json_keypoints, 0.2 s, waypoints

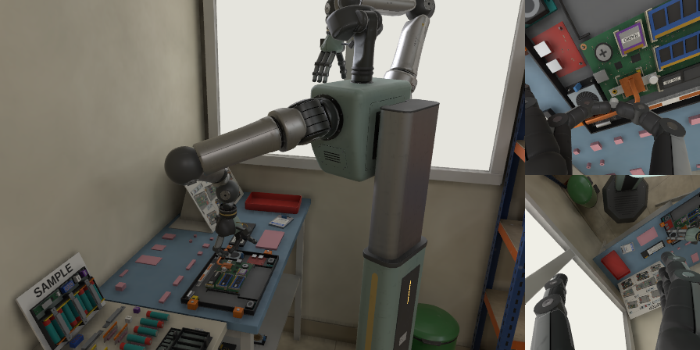R 292 -179 603, 0 0 -100, 0 100 0, 126, tips 0 -75 145, 23 74 147, 0 74 147, -23 74 147. L 335 302 41, 2 -1 -100, -4 100 -1, 5, tips 0 13 129, 23 -106 126, 0 -10 131, -23 -103 128. Base. Camera -660 1139 790, 66 -67 -34, -71 -71 0
{"right": {"points": [292.2, -179.6, 722.8, 292.3, -252.4, 602.7, 292.0, -106.3, 603.0], "thumb": [0.0, -75.3, 145.1], "index": [23.0, 73.7, 146.7], "middle": [0.0, 73.6, 146.7], "ring": [-23.0, 73.6, 146.7]}, "left": {"points": [333.6, 302.2, 161.3, 334.9, 314.2, 41.2, 336.0, 288.9, 41.4], "thumb": [0.0, 13.4, 129.5], "index": [23.0, -106.0, 125.8], "middle": [0.0, -9.6, 131.2], "ring": [-23.0, -103.4, 128.4]}, "base": [0.0, 0.0, 0.000]}

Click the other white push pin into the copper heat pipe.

{"right": {"points": [292.5, -179.8, 722.8, 292.5, -252.6, 602.7, 292.2, -106.5, 602.9]}, "left": {"points": [327.4, 303.5, 157.5, 328.5, 312.4, 37.4, 328.4, 292.4, 37.6], "thumb": [0.0, -2.3, 119.0], "index": [23.0, -108.9, 122.5], "middle": [0.0, 14.4, 113.1], "ring": [-23.0, -104.0, 128.4]}}
